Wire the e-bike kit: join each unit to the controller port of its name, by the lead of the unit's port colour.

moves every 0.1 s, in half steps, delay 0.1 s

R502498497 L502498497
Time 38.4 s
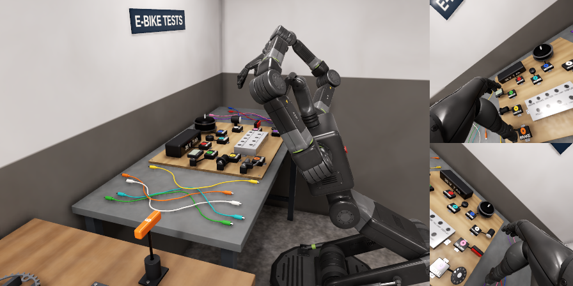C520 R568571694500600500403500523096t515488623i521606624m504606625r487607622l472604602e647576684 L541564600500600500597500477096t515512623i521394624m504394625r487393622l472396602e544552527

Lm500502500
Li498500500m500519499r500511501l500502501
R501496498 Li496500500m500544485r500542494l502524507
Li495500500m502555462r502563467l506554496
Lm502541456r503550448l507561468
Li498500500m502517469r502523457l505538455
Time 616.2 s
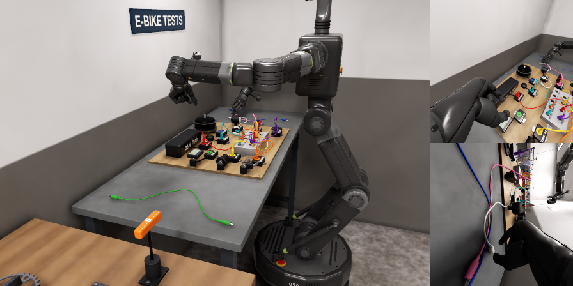C520 R526640759430572495506498400011t515529625i515565626m506544574r490541566l479539560e616577749 L476574573545582536563500422011t515471625i515434626m506457574r490460566l478461559e541539511

R505526503498500525500
R504524500498500518500
R502518501
R502510501
hold
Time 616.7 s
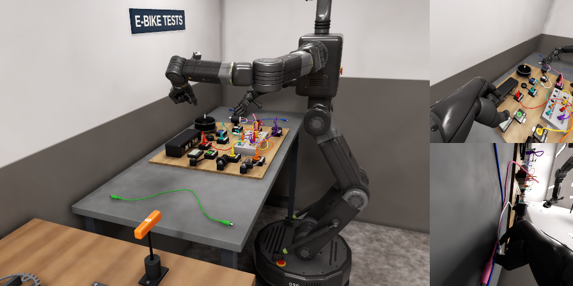C520 R526644760422562494506498400011t514529625i515565626m506544574r490541566l479539560e615580747 L476574573545582536563500422011t515471625i515434626m506457574r490460566l478461559e541539511

hold
Rt502507500i501493500
hold
Rt501507499i501492499
Rt501507499i501492499
R502500501t501503499i501496499
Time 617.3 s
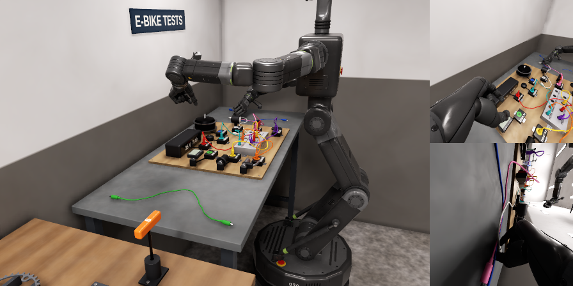C520 R526644760422562494506498400003t514535625i515560626m506544574r490541566l479539560e615580747 L476574573545582536563500422011t515471625i515434626m506457574r490460566l478461559e541539511

Rt502512496i503486495m500500499r500500499l500500499
Rt503523490i505476489m500500497r500500497l500500497
Rt504531486i506469484
Rt503527488i505473487m500500497r500500497l501501497
Rt504528488i506471486m500500497r500500497l501501498
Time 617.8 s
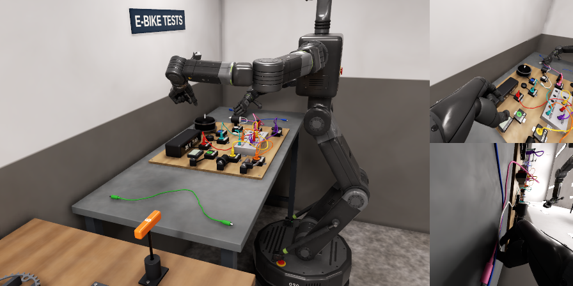C520 R526644760422563494506498400000t514537624i516558626m507544571r490541563l479539556e615580747 L476574573545582536563500422011t515471625i515434626m506457574r490460566l478461559e541539511

Rt504529487i506470485m500500497r500500497l501501498
Rt504529486m500500497r500500497l500500498
Rt504526488i506473487m500500497r500500497l500500498
Rt504529487i506470485m500500497l500500498
Rm500500497r500501497l500501498
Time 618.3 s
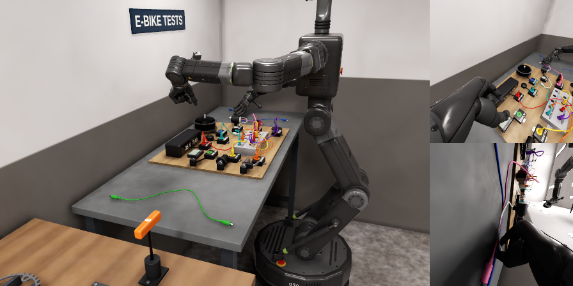C520 R526644760422563494506498400000t514537624i516558626m507544567r490541559l479540553e615580747 L476574573545582536563500422011t515471625i515434626m506457574r490460566l478461559e541539511

Rm500500497
Rl500501499
Rm500501498r499501499l500501499
hold
R502496501t504527488i506471486r499501499
R503476499499500497500t504525489i505474488r500501499
R504450498500500496500t503520492i504478491
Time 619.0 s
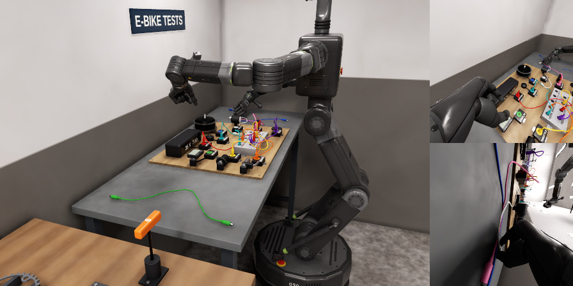C520 R526643760423563494506498400000t514537624i516558626m507545563r490542556l478542551e616580747 L476574573545582536563500422011t515471625i515434626m506457574r490460566l478461559e541539511

R508416491500502486500t502512496i502486495r500501499
R515392481501506472500t501508497i501490496
R523372467502508461500e550414549
R532366458501510451500t502510497i502489496
R547392442499512442500t502513496i502488496
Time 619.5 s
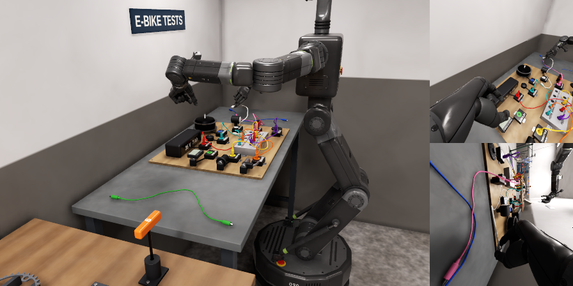C520 R531619755440580498501499400002t515535624i516558625m507545563r490543555l478542551e627564757 L476574573545582536563500422011t515471625i515434626m506457574r490460566l478461559e541539511

R559426426497514438500t502514496i502486496
R571472408495514437500t502516495i503485495
R574496396494514439500t502517494i503482493
R566484386494514439500t502519493i503481492
R551454383493514441500
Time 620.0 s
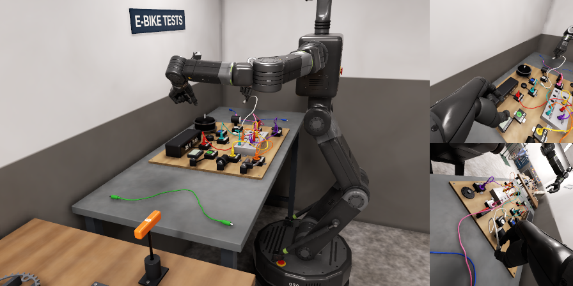C520 R548610733487599500489499401001t515536624i516558626m507545562r490543555l478542551e630556759 L476574573545582536563500422011t515471625i515434626m506457574r490460566l478461559e541539511

R531428382490514441500e444496498
R509424382489514443500e422502492
R469440385490514446500e385514479
R431470389489516450500
R397504405490516460500t502513496i502487495
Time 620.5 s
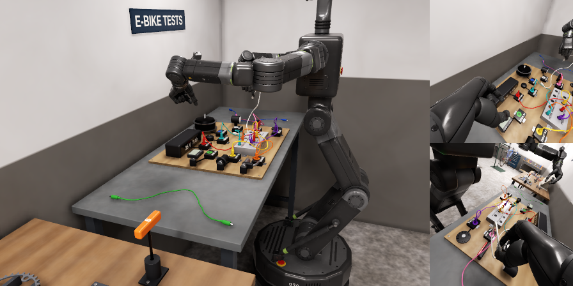C520 R548596704531595492477499403001t514536624i516558626m507545562r490543555l478542551e608558755 L476574573545582536563500422011t515471625i515434626m506457574r490460566l478461559e541539511

R383530423491514470500t501508497i501492497
R390562439494512480500t502509497i502490497
R405586448495512485500t502511496i502488496
R435604465498512492500t502513496i502486495
R460604477t502515495i503485494
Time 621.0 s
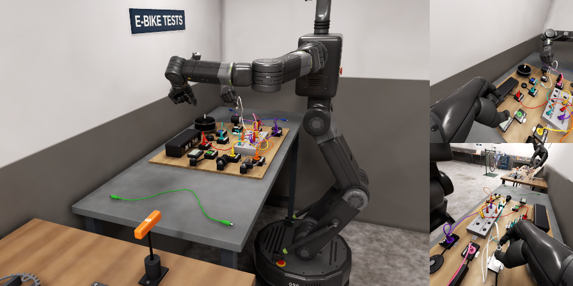C520 R524611688548586483467500406001t515536624i516558626m507545562r490543555l478542551e581568737 L476574573545582536563500422011t515471625i515434626m506457574r490460566l478461559e541539511

R480586490499506502500t502517494i503483493e483526468
R491558496t502519494i503482493e491516480
R496528502501504503500t502519493
R500512500t502513496i502487496
Rt501508497i501491497
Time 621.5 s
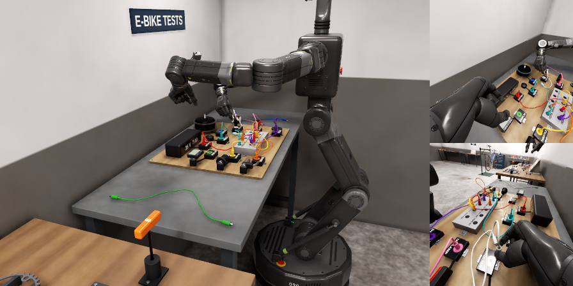C520 R520624687547586482464500407001t515536624i516558626m507545562r490543555l478542551e579572732 L476574573545582536563500422011t515471625i515434626m506457574r490460566l478461559e541539511

hold
hold
R503498502
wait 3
R510504506498500496500t502513496i502488496m500500501r500500501
R521510511494500491500t502515495i502486495
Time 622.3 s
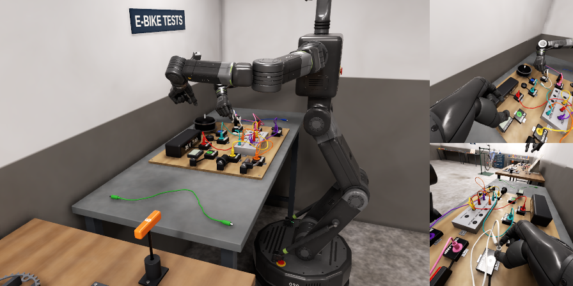C520 R521624687547586482464500407002t515535624i516558626m507545562r490543555l478542551e579572732 L476574573545582536563500422011t515471625i515434626m506457574r490460566l478461559e541539511

R528514516493500488500
R525514516492500490500
R517516511m500500499
R508516505498500496500r500500499
R503512499
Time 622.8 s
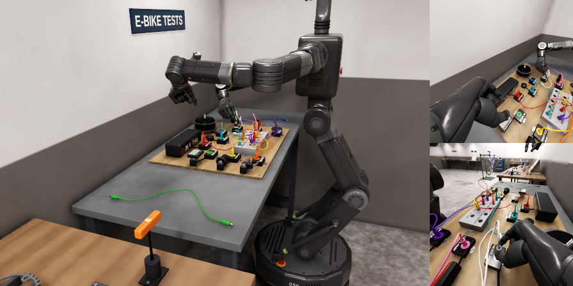C520 R525628689553582477463498407001t515536624i516558626m507545563r490543556l478542551e581575732 L476574573545582536563500422011t515471625i515434626m506457574r490460566l478461559e541539511

R502510501
R502508501
R502508501
hold
hold
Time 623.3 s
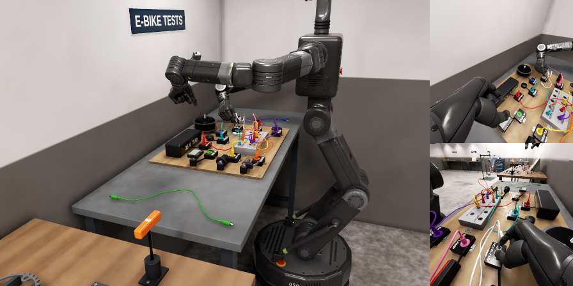C520 R525631689553581477463498407001t515536624i516558626m507545562r490543556l478542551e580575731 L476574573545582536563500422011t515471625i515434626m506457574r490460566l478461559e541539511

Rt502516495i503484494
Rt502519493i503481492
Rt503522492i504478491
Rt503525490i504476489
Rt503527488i505473487
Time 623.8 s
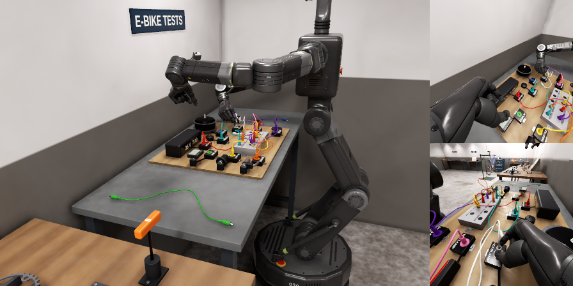C520 R525631689553582477463498407000t515536624i517558626m507545562r490543556l478542551e580575731 L476574573545582536563500422011t515471625i515434626m506457574r490460566l478461559e541539511

R504502500
R504504500t502518493i501480492
R504506500t503519493i502479491
R503510502t504522491i504476490
R503512502t504525490i505474488
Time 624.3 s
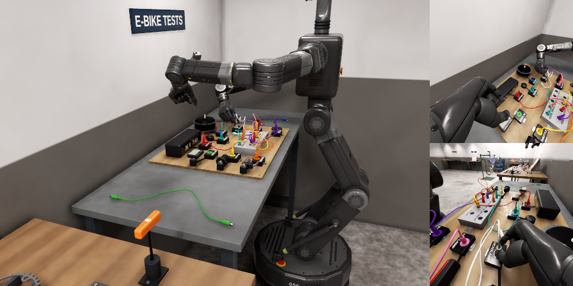C520 R525631689553582477463498407000t515537624i516558626m507545562r490543556l478542551e580576731 L476574572545582536563500422011t515471625i515434626m506457574r490460566l478461559e541539511

R505514503t504528488i506471486
R505512503t503529487i506470485
hold
hold
hold
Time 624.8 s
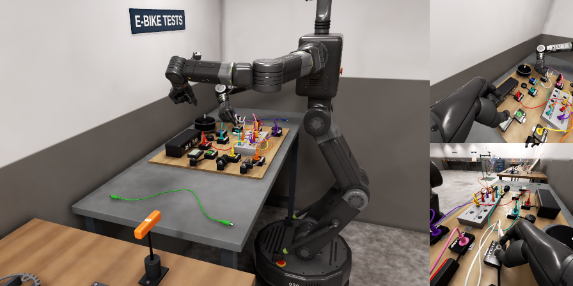C520 R525632689553582477463498407000t516537624i516558626m507545562r490543556l478542551e579576730 L476574573545582536563500422011t515471625i515434626m506457574r490460566l478461559e541539511

R505512503
R507514504
R507518504
R507518504
R507518504
hold
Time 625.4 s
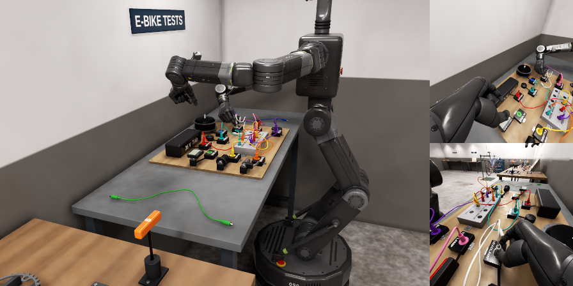C520 R525633689553582477463497407000t517537624i516558626m507545562r490543556l478542551e579576729 L476574572545582536563500422011t515471625i515434626m506457574r490460566l478461559e541539511

hold
R507510504
R506502502
R507496500
R507490500
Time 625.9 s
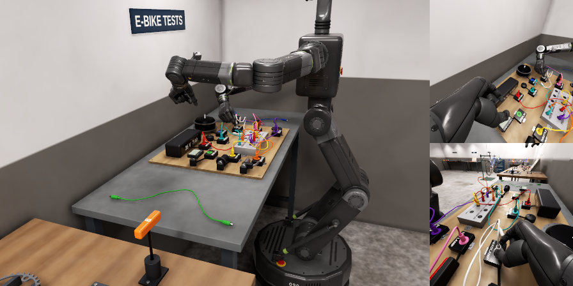C520 R525633689553582477464498407000t517537624i516558626m507545562r490543556l478542551e580576730 L476574573545582536563500422011t515471625i515434626m506457574r490460566l478461559e541539511

hold
hold
hold
hold
Rt505529486
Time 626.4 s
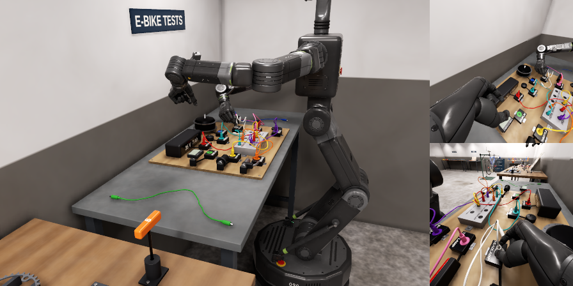C520 R526632689553582477463498407000t515537624i516558626m507545562r490543556l478542551e581576731 L476574573545582536563500422011t515471625i515434626m506457574r490460566l478461559e541539511

hold
R502498501
hold
hold
hold
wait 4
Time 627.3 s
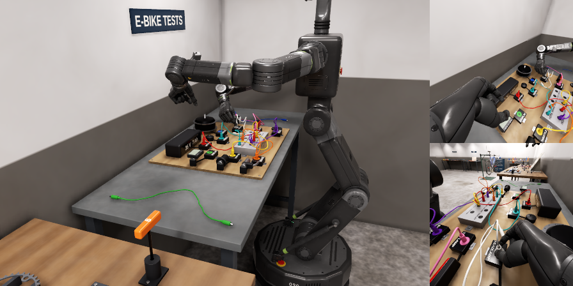C520 R526632689553582477463498407000t515537624i516558626m507545562r490543556l478542551e580576731 L476574573545582536563500422011t515471625i515434626m506457574r490460566l478461559e541539511

Rt504521492i504478491
R502494501t501506498i501493498
R503492499t500499500i500501500
Rt500499500
Rt500499500i499502500
Rt500499500
Rt500495499i499505499m500500502r500499502l500499501
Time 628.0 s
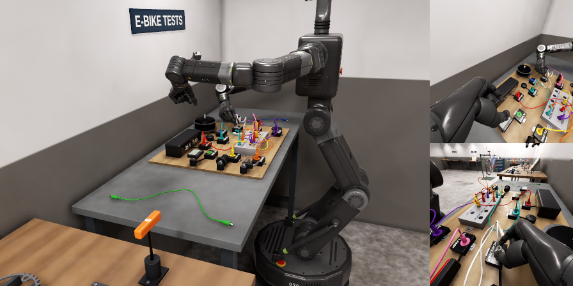C520 R526632689553582477463498407004t515534624i515561626m507545562r490543556l478542551e580576731 L476574573545582536563500422011t515471625i515434626m506457574r490460566l478461559e541539511

Rt501494500m500499505r500498504l500498504
Ri500503499m500497506l501497504
Rt500498500i500501500m500499504r500499506l501499505
hold
Rm499500502r500499504l500500503
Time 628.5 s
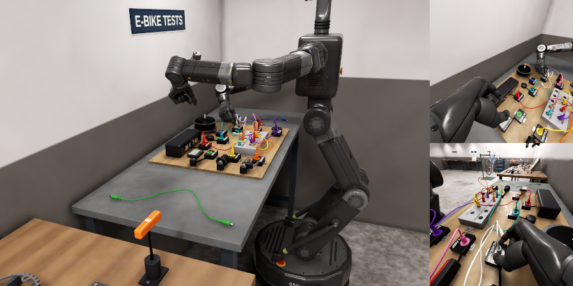C520 R526632689553582477463498407011t515529624i515566625m507543568r490541563l479540557e580576731 L476574573545582536563500422011t515471625i515434626m506457574r490460566l478461559e541539511

R501494503i500499500r500500502
R491476506m500500502r500500502l500500502
R482452510501500503500m500500502r500500502
R472424513501500506500m500500502
R471406515503500509500m500500502
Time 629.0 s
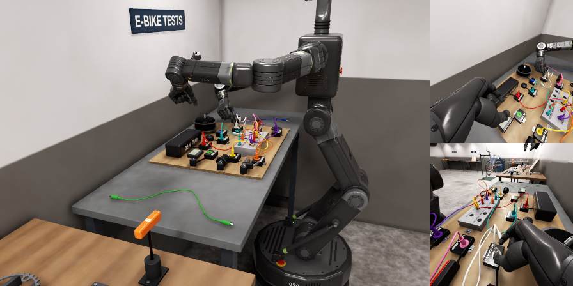C520 R522624691552582478463498407010t515529624i515565625m506543571r490540566l478539559e579573732 L476574573545582536563500422011t515471625i515434626m506457574r490460566l478461559e541539511

R474394514506500516500m500500502
R481396511509500520500m500500502e504450534
R487410509509500520500m500501502
R492430505506500516500
R499462502
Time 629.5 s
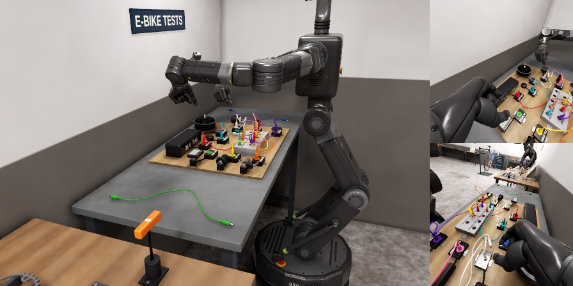C520 R517602693540590483464499407011t515529624i515565625m507543574r490540566l478540559e579563738 L476574573545582536563500422011t515471625i515434626m506457574r490460566l478461559e541539511

R501484503
hold
R502498501
hold
B497503500
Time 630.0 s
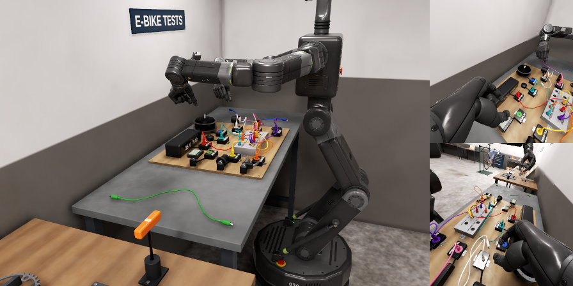C520 R516600693539591483464499407011t515529624i515565625m507544574r490540566l478540559e579562739 L476574573545582536563500422011t515471625i515434626m506457574r490460566l478461559e541539511

B488511500
B475522499
B465531499
B458537499
B456539499
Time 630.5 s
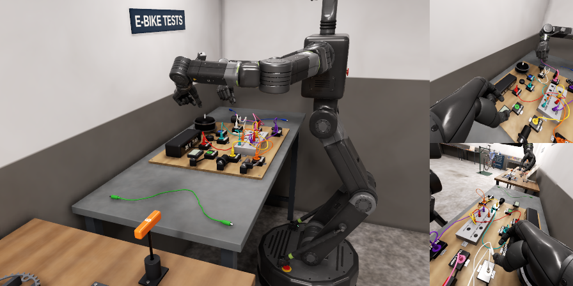C520 R525600678539591483464498407011t515529624i515565625m507544574r490540566l478540559e588562724 L484573557545582536563500422011t515471625i515434626m506457574r490460566l478461559e550538495

B458537498
B466530498
B477521499
B489510500
hold
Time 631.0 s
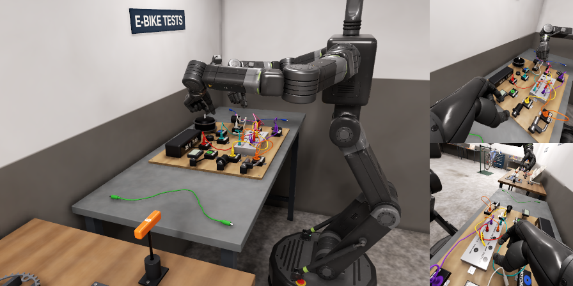C520 R536600659539591484463499407011t515529624i515565625m507544574r490540566l478540559e598562705 L494573539545582536562500422011t515471625i515434626m506457574r490460566l478461559e558539477

hold
hold
hold
hold
hold
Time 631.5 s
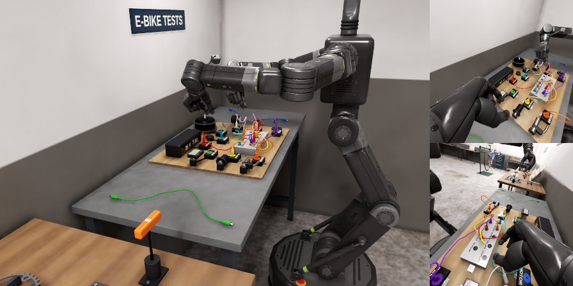C520 R534601660539591483463498407011t515529624i515565625m507544574r490540566l478540559e597562705 L493574540545582536562500422011t515471625i515434626m506457574r490460566l478461559e558539478

hold
hold
hold
hold
R501506503503508507500
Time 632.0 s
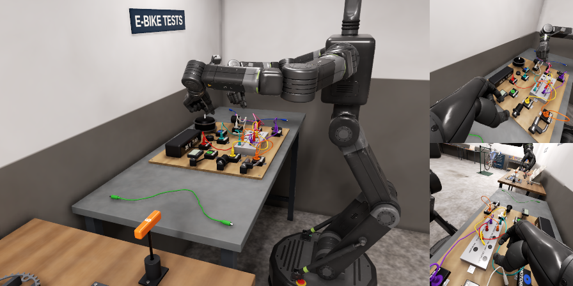C520 R534601660539591483463498407011t515529624i515565625m507544574r490540566l478540559e598562705 L493574540545582536562500422011t515471625i515434626m506457574r490460566l478461559e558539478

R498514506506516516500
R497524512513524525500
R495530516517530530500
R494538517522536533500
R492542516523540534500
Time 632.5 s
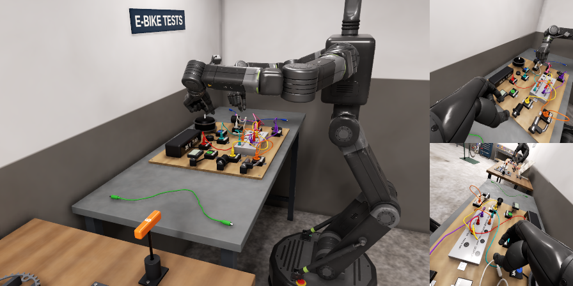C520 R532607663518598488445500416011t515529624i515565625m507544574r490540566l478540559e608565712 L493574540545582536562500422011t515471625i515434626m506457574r490460566l478461559e558539477

R490544515528542535500
R490544512530542534500
R490544512532542532500
R487544513535540530500
R487546513538540527500
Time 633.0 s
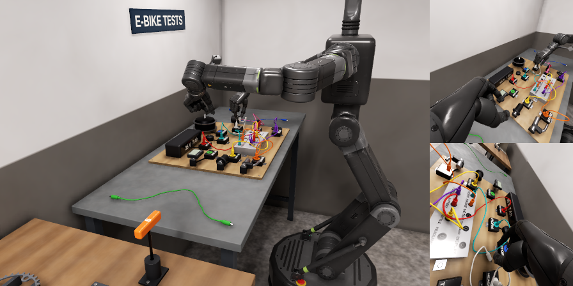C520 R528618667491599512420500440011t515529624i515565625m507544574r490540566l478540559e618568715 L493574540545582536562500422011t515471625i515434626m506457574r490460566l478461559e557539478

R485546512539540525500
R485542512536540521500
R485538512534534517500
R489528510527526510500
R495520508519520507500
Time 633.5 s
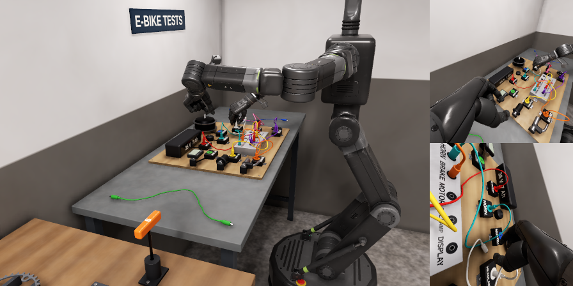C520 R524628670484589542406500465011t515529624i515565625m507544574r490540566l478540559e616579708 L493574540545582536562500422011t515471625i515434626m506457574r490460566l478461559e557539478

R498508506511512505500
hold
hold
hold
R501518506509492504500
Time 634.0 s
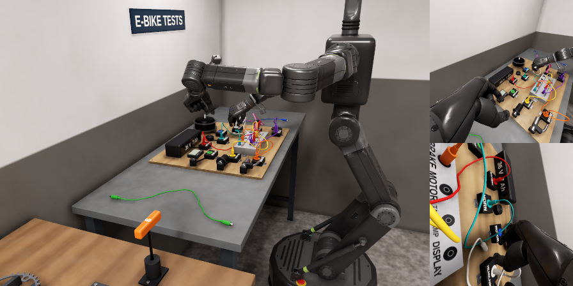C520 R523629671485587548405500470011t515529624i515565625m507544574r490540566l478540559e615581706 L493574540545582536562500422011t515471625i515434626m506457574r490460566l478461559e558539478

R502538508521486509500
R505552508526480512500
R504548505525482513500
R506538502516488508500e509512494
R506526499507494504500
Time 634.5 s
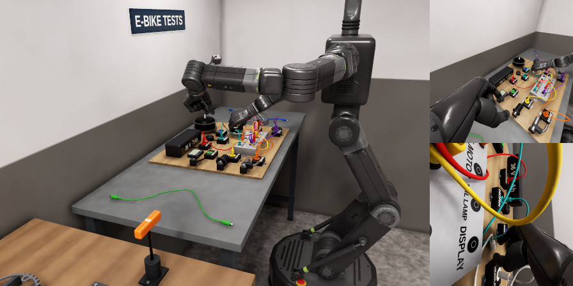C520 R523639673472576559409499458011t515529624i515565625m507544574r490540566l478540559e618585704 L493574540545582536562500422011t515471625i515434626m506457574r490460566l478461559e558539478

R504512493
R505504489
R507498485
R507496485
R506498490
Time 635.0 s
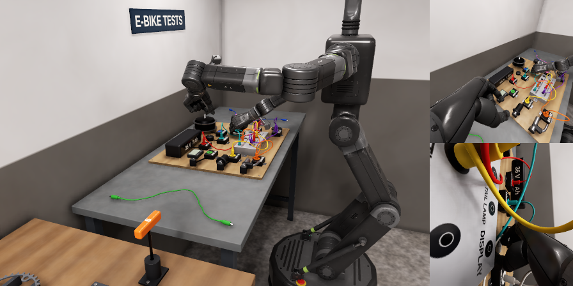C520 R524641670471575559409498458011t515529624i515565625m507544574r490540566l478540559e618586703 L493574540545582536562500422011t515471625i515434626m506457574r490460566l478461559e558539478

hold
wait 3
Rt500503500i500496500
hold
R502500501i500495500
Rt500503500i501495500
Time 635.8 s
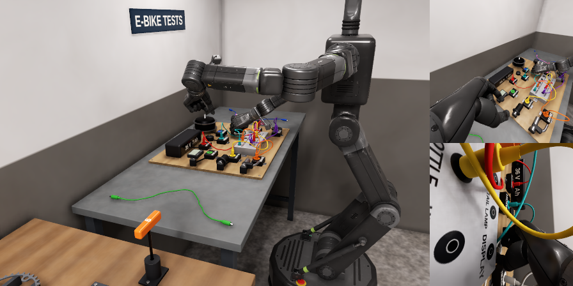C520 R524641670471575559409498458007t515531624i515562625m507544574r490540566l478540559e618586703 L493574540545582536562500422011t515471625i515434626m506457574r490460566l478461559e558539478

Ri501495500
Rt500503501i501495500
Rt501504499i501494498
Rt502517495i503482493m500500498r500500498l501500498
Rt503528489i505472487m500500497r500500497
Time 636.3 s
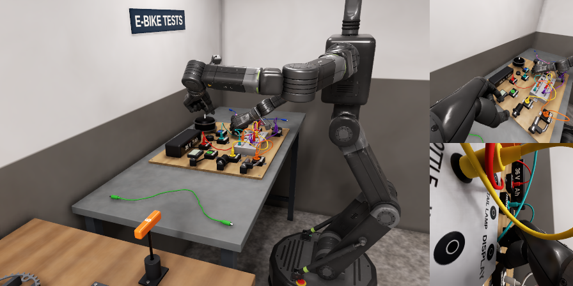C520 R524641669471575559409498458003t515533624i516557625m507544574r490540566l478540559e618586703 L493574540545582536562500422011t515471625i515434626m506457574r490460566l478461559e558539478

Rt502520493i503480492m500500497r500500497l501500497
Rt501514496i502486495m500500497r500500497
Rt502516495i500484494m500500497r500500497l500500498
Rt504519493i498482492m500500497r500500497l500500498
Rt505518494m500500497r500500497l500500498
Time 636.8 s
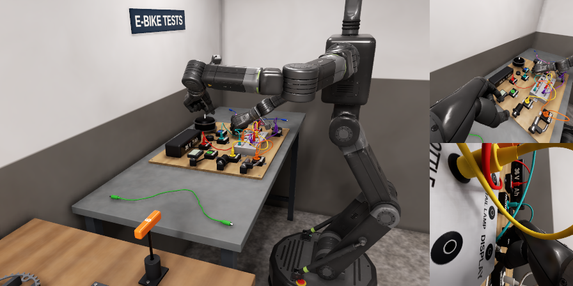C520 R524641669471575559409498458001t512534624i516555626m507544569r490540561l479540555e618586703 L493574540545582536562500422011t515471625i515434626m506457574r490460566l478461559e558539478

Rt505516495i503485494m500500497r500500497l500501498
Rm500500497l500501498
R502498501t504516495m500500497r500501498l500501498
Rt504519494i503482493l500501498
Rt504522492i503479491m500501498
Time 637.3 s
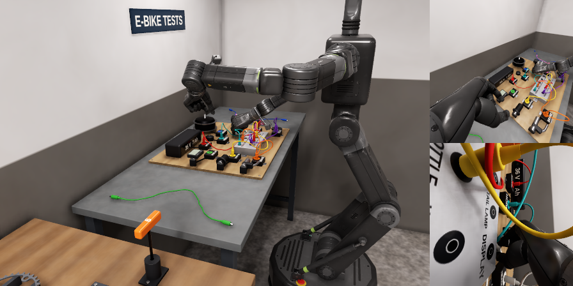C520 R524641670471575559409498458001t513534624i517555626m507544564r491540558l478541552e618586703 L493574540545582536562500422011t515471625i515434626m506457574r490460566l478461559e558539478

Rt505525491i502476489r499501499l500501499
Rt506527489i501474487
Rt508530487i504471484r499501499
Rt508531487i505470484
Rt508523491i504478489m500500502r500500501l500499501
